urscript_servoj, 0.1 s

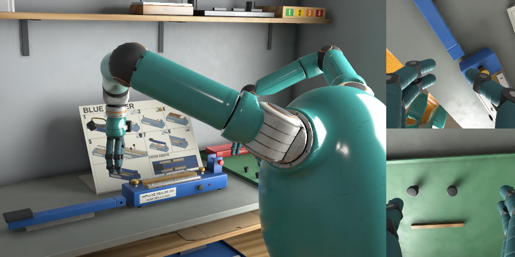R joints 112 81 -117 107 103 -62 59, 444 -339 68, 0 -2 -100, 95 -31 1, 126, tips 0 -74 146, 12 73 147, -12 74 147. L joints 121 58 -113 85 -61 70 -14, 534 216 149, 0 -1 -100, 58 -81 1, 39, tips 0 29 145, 12 -28 147, -12 -28 147. Torso joints 471. Base. Camera -426 1056 578, 61 -75 -24, -77 -64 2
servoj([1.9599, 1.4070, -2.0350, 1.8607, 1.7976, -1.0824, 1.0225]) # right
rq_move(0) # right
set_thumb([0.000, -0.074, 0.146]) # right
set_index([0.012, 0.073, 0.147]) # right
set_middle([-0.012, 0.074, 0.147]) # right
servoj([2.1069, 1.0183, -1.9803, 1.4863, -1.0619, 1.2232, -0.2518]) # left
rq_move(176) # left
set_thumb([0.000, 0.029, 0.145]) # left
set_index([0.012, -0.028, 0.147]) # left
set_middle([-0.012, -0.028, 0.147]) # left
set_torso([0.471])
set_base([0.000, 0.000, 0.0000])

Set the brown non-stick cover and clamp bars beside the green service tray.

servoj([1.9819, 1.3950, -2.0433, 1.8642, 1.8074, -1.0856, 1.0357]) # right
rq_move(7) # right
set_thumb([0.000, -0.067, 0.145]) # right
set_index([0.012, 0.066, 0.147]) # right
set_middle([-0.012, 0.066, 0.147]) # right
servoj([2.1089, 1.0202, -1.9802, 1.4877, -1.0622, 1.2237, -0.2516]) # left
rq_move(175) # left
